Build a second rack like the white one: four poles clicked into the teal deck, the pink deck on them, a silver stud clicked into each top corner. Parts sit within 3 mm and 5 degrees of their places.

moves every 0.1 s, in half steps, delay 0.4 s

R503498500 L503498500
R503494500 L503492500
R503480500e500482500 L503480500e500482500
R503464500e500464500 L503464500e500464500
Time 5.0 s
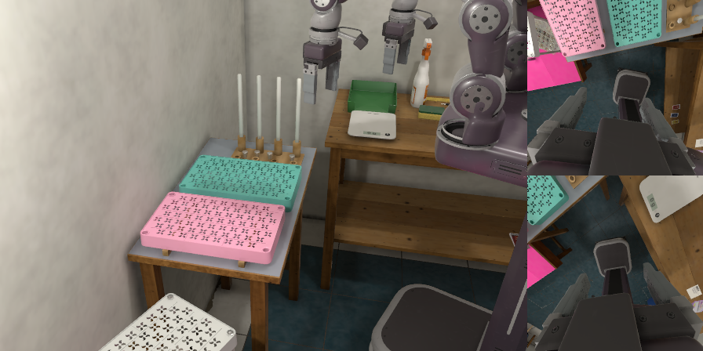C531 R595616589500600500557500582094e650519576 L535611528500600500558500582094e591521505

R501452498e500454500 L503452500e500454500
R503446500e503454500 L503446500e503454500
R503448500e503456500 L501446498e501454498
R503454500e500456500 L501452498e500456500
R501466498e494458501 L503466500e496460502
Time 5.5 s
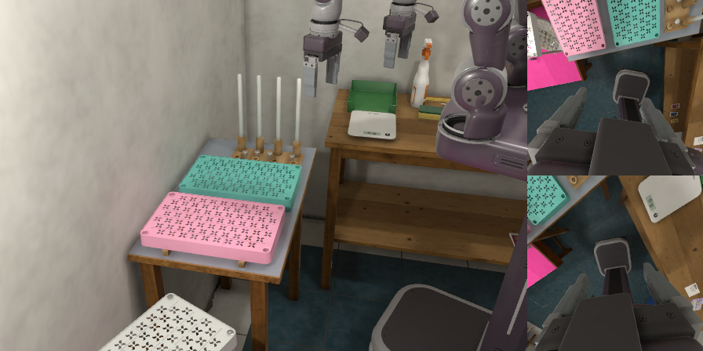C531 R595610589500600500557500582094e651515576 L535605528500600500558500582094e591517505

R502482501e493472502 L502482501e496474502
R502494501
hold
hold
hold
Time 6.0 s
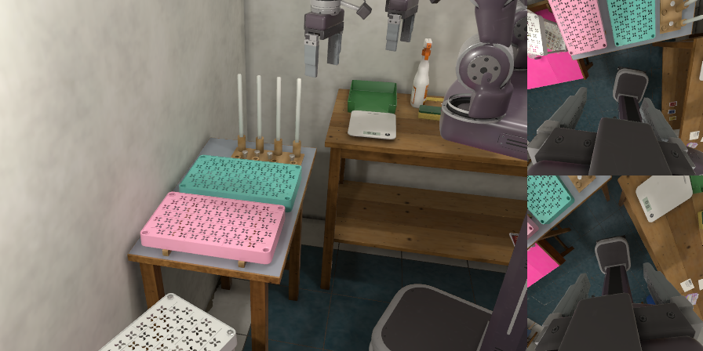C531 R595599588500600500557500582094e651503576 L535594528500600500558500582094e591505504

hold
B501500504
B504499513
B508499524
B511499535
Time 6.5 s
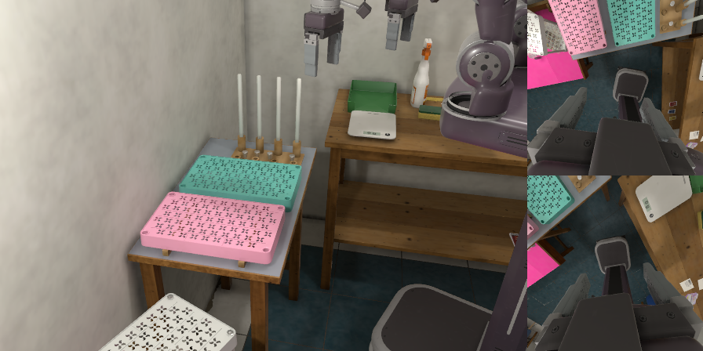C531 R595599589500600500557500582094e650502576 L535594528501600500558500582094e591504505

B514498544
B518498553
B521498562
B522498568
B523497573
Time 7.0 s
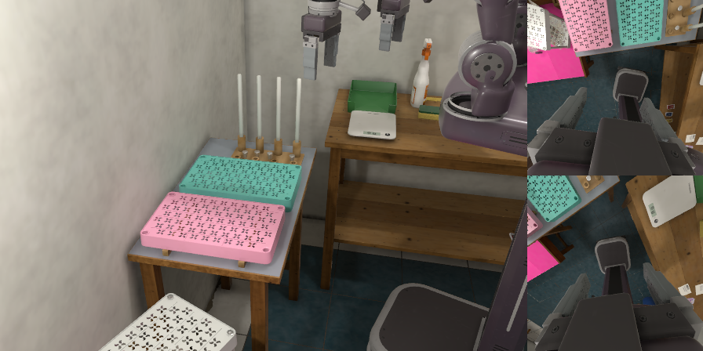C531 R587599586500600500551500586094e645502578 L533594521500600500551500586094e590504503

B525497577
B526498580
B526498581
B526498579
B525498577
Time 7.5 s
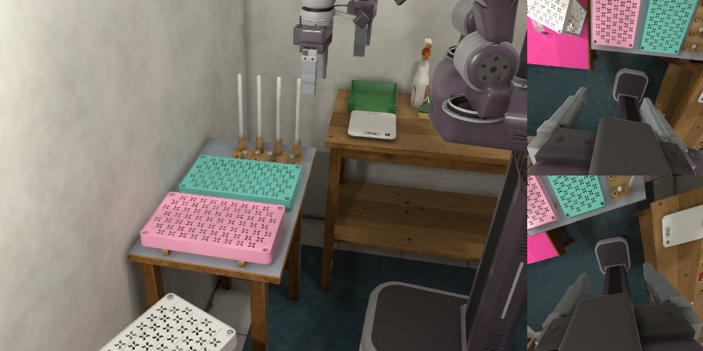C531 R565599575500600500528500596094e624502581 L528594499500600500528500596094e588504495

B524498575
B522498569
B520498562
B518498555
B515498546
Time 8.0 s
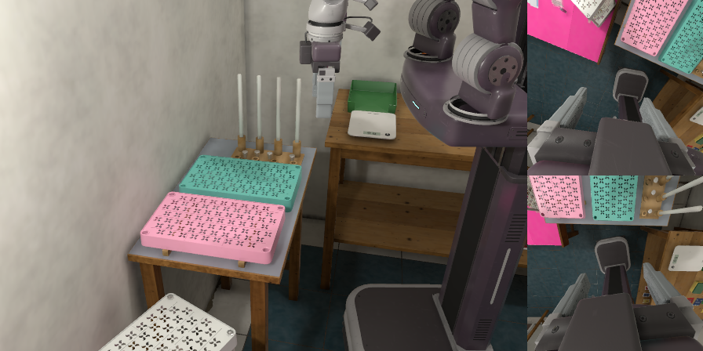C531 R542599555501600500499500600094e597502578 L530594471500600500499500600094e588504485

B511498536
B508499525
B505499515
hold
hold
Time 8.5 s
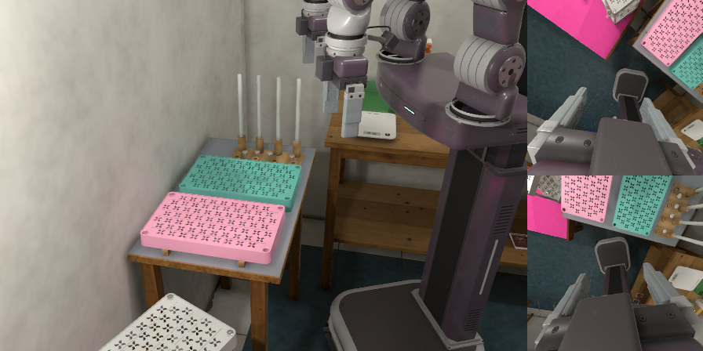C531 R531599537501600500478500598094e579502571 L536594452500600501478500598094e591504478

hold
hold
hold
R500506520500504500460
R502514544500508500460
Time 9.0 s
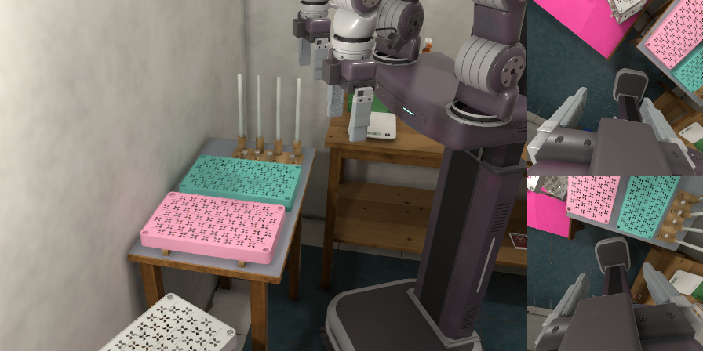C531 R530599534501600500474500597094e575502569 L538594450500600500475500597094e592504477

R502522568500514500464
R500526587500518500500
R500528597502522501500
R501532600502526501500
R501532600502528501500
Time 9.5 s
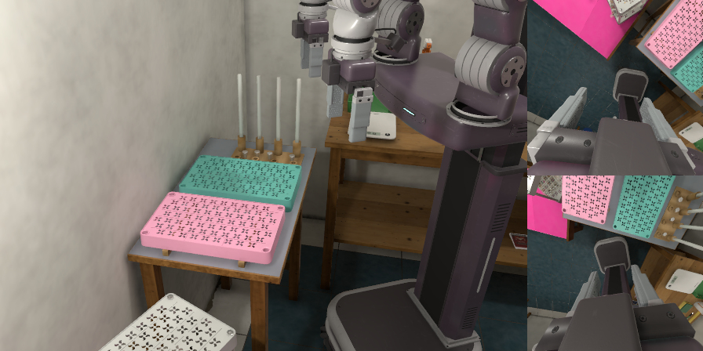C531 R530601540501600500479500598050e576502570 L537594449500600501475500597094e591504477

R501532600502530501500
R501532600502530501500
R501532600503532500500
R499532602503532500500
R501532600504532501500
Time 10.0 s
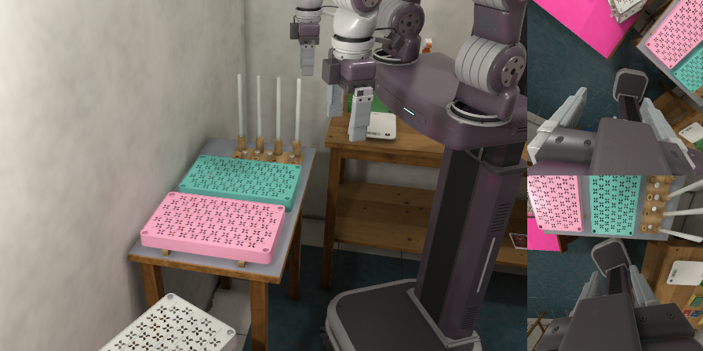C531 R529609565500600499501501600050e576502576 L538594450500600501475500597094e591504477

R501532600504530501500
R501534600503530500500
R499534602503528500500
R500532597504524501500
R501536580503520502500
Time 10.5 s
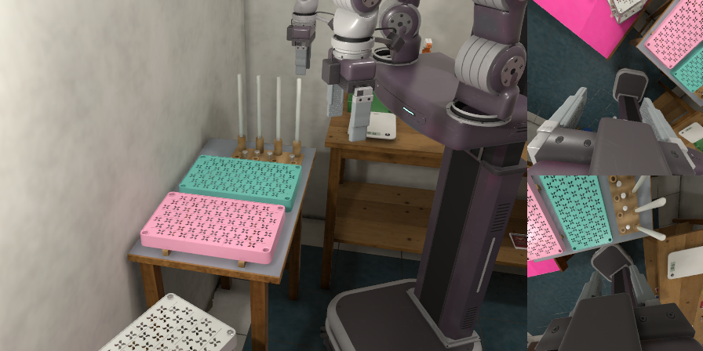C531 R528618591500600499530501595050e570504583 L537594450500600501475500597094e591504477

R500538557502514501500
R500524530503506500500
hold
R502500501
R503498500
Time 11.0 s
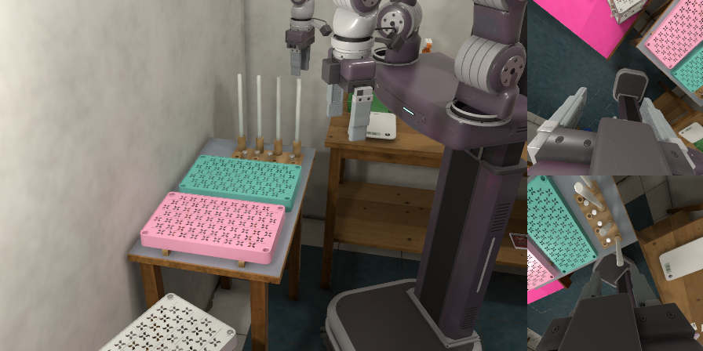C531 R528628615500600499550501587050e561510596 L537594450500600500475500597094e591504477

hold
hold
hold
R503496500
hold
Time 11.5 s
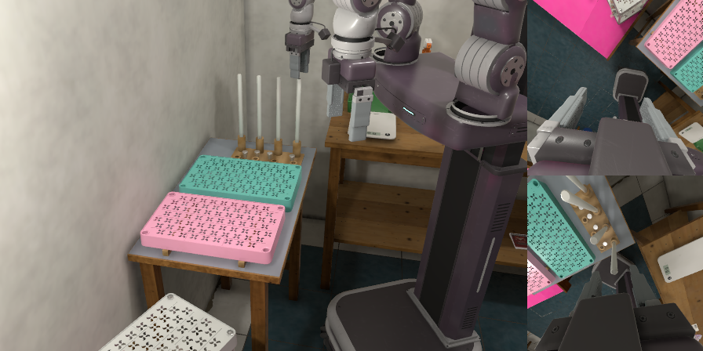C531 R528630617500600500551500586050e558513599 L537594450500600500475500597094e591504477

hold
hold
R501526498
R500554497
R497574498
R500582497500498500500
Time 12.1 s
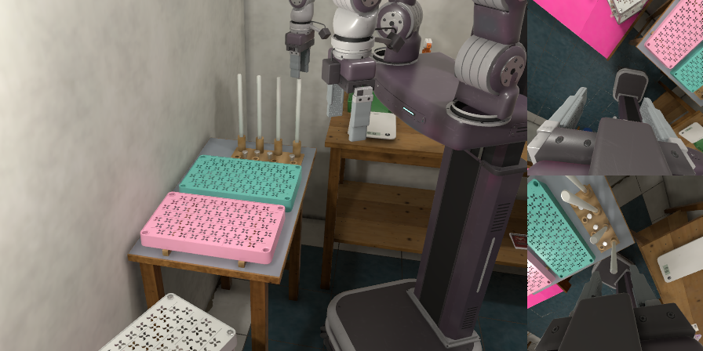C531 R528630617500600500551500586050e558512599 L537594450500600500475500597094e591504477

R501576498
R503560500
R504542498500500503500
R504526498
R503512500
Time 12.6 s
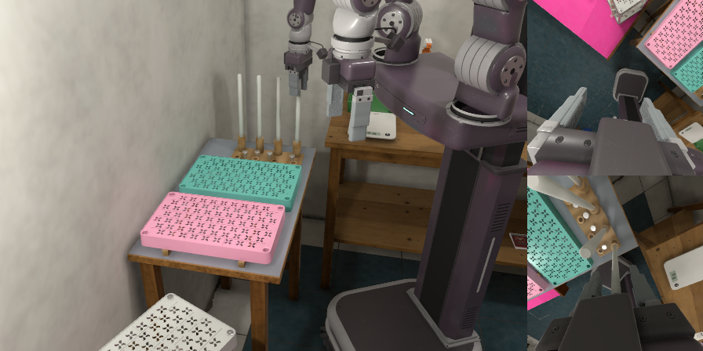C531 R528647617501600500551500586050e548522605 L537594450500600500475500597094e591504477

hold
hold
hold
R503506500500500500460 L494506508498504503460
R503500500500500500460 L486516515497510508460
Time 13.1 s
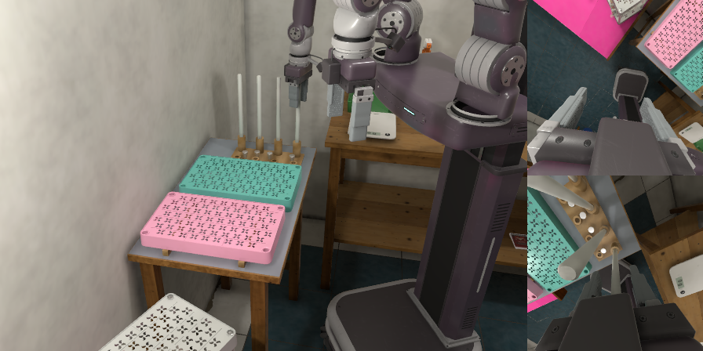C531 R528654617500600500551500586050e543530608 L538594450500600500475500597094e591504477

R503474500500500500464 L479526525493518512466
R501440498 L472532531493522517500
R502410497 L468538533492526521500
R501400488500496500500 L465542537491528523500
R495430459500482500500 L466544539489528524500
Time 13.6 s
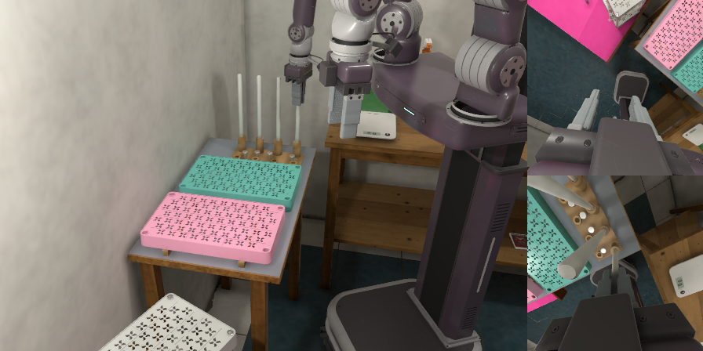C531 R528654617500600500550500586013e543529608 L535597452497600499480501598053e591504477

R488468429498470499500 L463546540489526524500
R483492415498464499500 L459546542491528526500
R483500413498462499500 L458546543491528526500
R484500414497462500500 L461546543491526526500
R485500412497460500500 L461546546491526526500
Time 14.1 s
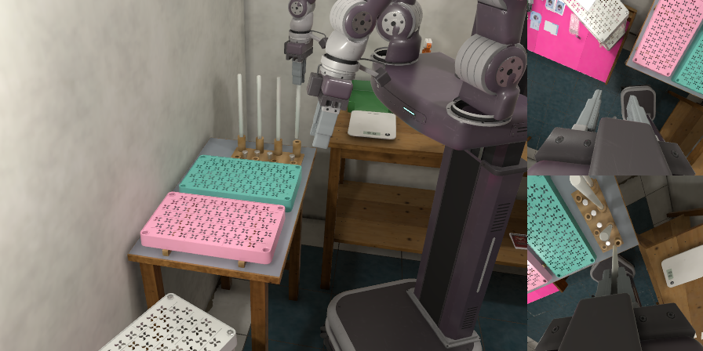C531 R527635611499600501543500590013e554515599 L526608461477597492503508600046e589506480

R487500413497460500500 L463544547491526526500
R485500412498462499500 L460546550490526527500
R484500411497462500500 L459546552491526528500
R483500408497462500500 L459546552491526528500
R485500407497462500500 L460546550491526528500
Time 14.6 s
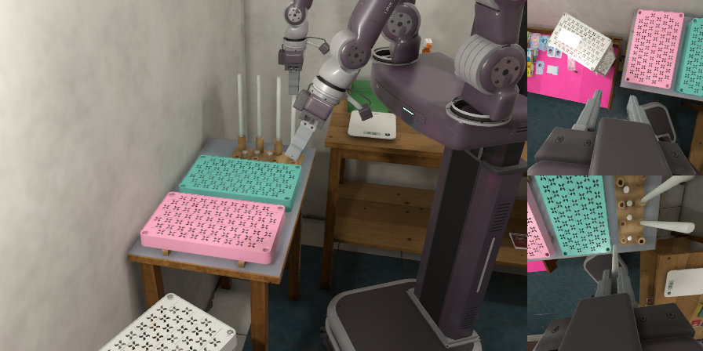C531 R522635589500600501510499600013e552514586 L515621472455589493523520595046e580511482

R484500404499462502500 L459548549491524528500
R483500398499462502500 L458548551490522530500
R483504398498464499500 L460548550490522530500
R486522415498472499500 L464544548491520528500
R490536443497482500500 L469538542494518525500
